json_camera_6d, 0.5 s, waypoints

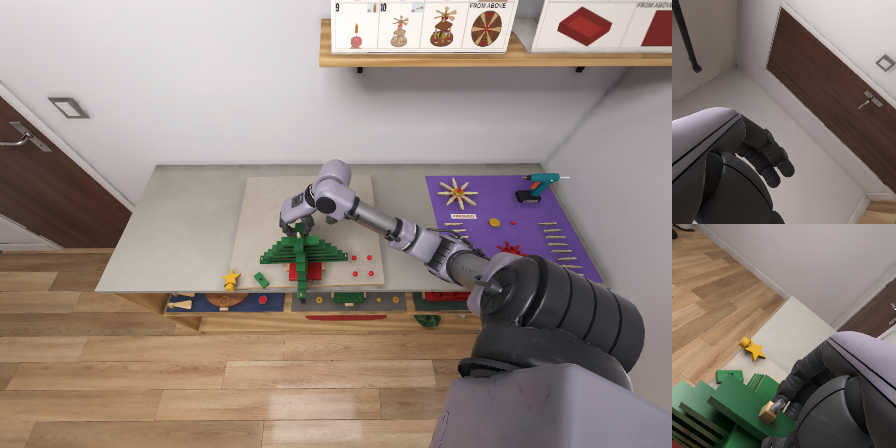R -108 22 770, -1 55 83, -100 5 -4, 20, tips 15 28 124, 22 63 125, 5 62 126, -12 43 56, -28 40 51. L -422 436 374, -64 16 76, 57 76 32, 42, tips 15 -18 124, 23 -76 125, 5 -75 125, -13 -76 122, -34 -76 109. Base. Head -60 58. Camera 894, 0 -54 -84
{"right": {"position": [-0.108, 0.022, 0.770], "rotation": [0.066, 0.831, -0.553, -0.998, 0.052, -0.042], "gripper": 0.020, "thumb": [0.015, 0.028, 0.124], "index": [0.022, 0.063, 0.125], "middle": [0.005, 0.062, 0.126], "ring": [-0.012, 0.043, 0.056], "little": [-0.028, 0.040, 0.051]}, "left": {"position": [-0.422, 0.436, 0.374], "rotation": [0.521, -0.633, 0.572, 0.570, 0.757, 0.319], "gripper": 0.042, "thumb": [0.015, -0.018, 0.124], "index": [0.023, -0.076, 0.125], "middle": [0.005, -0.075, 0.125], "ring": [-0.013, -0.076, 0.122], "little": [-0.034, -0.076, 0.109]}, "base": [0.000, 0.000, 0.000], "head": [-1.051, 1.006]}

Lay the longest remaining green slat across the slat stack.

{"right": {"position": [-0.108, 0.026, 0.777], "rotation": [0.066, 0.831, -0.552, -0.998, 0.052, -0.041], "gripper": 0.005, "thumb": [0.016, 0.043, 0.120], "index": [0.022, 0.056, 0.123], "middle": [0.005, 0.054, 0.123], "ring": [-0.012, 0.043, 0.056], "little": [-0.028, 0.041, 0.051]}, "left": {"position": [-0.422, 0.436, 0.375], "rotation": [0.521, -0.633, 0.572, 0.570, 0.757, 0.319], "gripper": 0.042, "thumb": [0.015, -0.018, 0.124], "index": [0.023, -0.075, 0.125], "middle": [0.005, -0.075, 0.125], "ring": [-0.014, -0.076, 0.122], "little": [-0.034, -0.076, 0.109]}, "base": [0.000, 0.000, 0.000], "head": [-1.051, 1.006]}
